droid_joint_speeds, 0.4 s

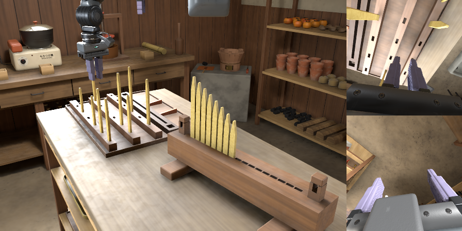R joints -20 121 19 116 -73 24 130, 397 -431 1193, 0 0 -100, 0 -100 0, 94. L joints -34 115 9 105 -58 13 76, 400 507 1056, 0 0 -100, 67 74 0, 20. Torso joints 692. Base. Camera 20 1610 1376, 9 -92 -39, -100 -9 -1

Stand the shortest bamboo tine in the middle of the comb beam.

[0.00, 0.00, 0.00, 0.00, 0.00, 0.00, 0.00, 0.00, 0.00, 0.00, 0.00, 0.00, 0.00, 0.00, 0.00, 0.79, 0.000, -0.035, 0.088, -0.207]
